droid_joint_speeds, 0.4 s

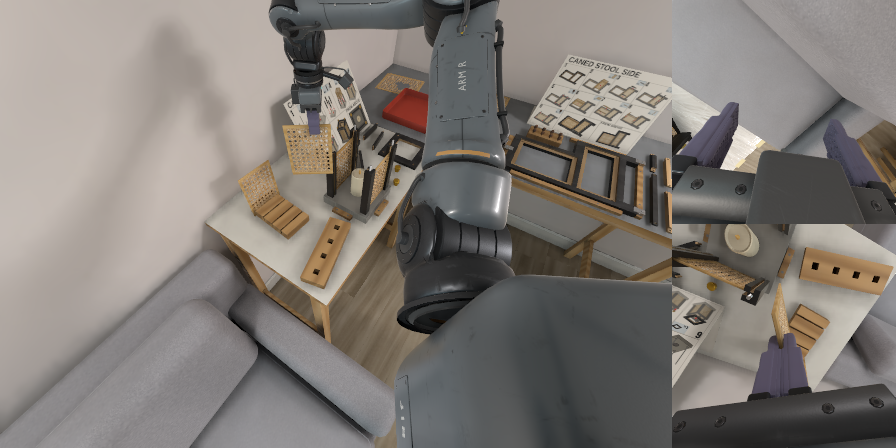R joints 14 121 -32 87 -78 31 73, 267 -697 355, -3 1 -100, -8 100 2, 3. L joints 44 -11 -6 64 -11 -109 23, 634 97 176, 0 0 -100, 0 -100 0, 94. Torso joints 531. Base. Head -86 55. Camera 165 -72 794, 4 -58 -82, -100 -7 0

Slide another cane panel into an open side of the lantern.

[0.33, 0.65, -0.58, 0.33, 0.30, 0.40, 0.80, 1.00, 0.00, 0.00, 0.00, -0.01, 0.00, 0.01, 0.00, 0.00, 0.002, 0.000, 0.000, 0.000, 0.00, 0.00]
